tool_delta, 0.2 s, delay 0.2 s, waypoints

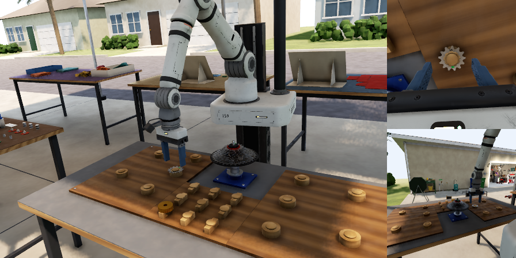R -106 456 1036, 0 100 0, -73 0 69, 72. Base. Camera 514, -3 32 95, 100 9 0

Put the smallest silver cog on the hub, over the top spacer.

R500501509500500500500 B500500500
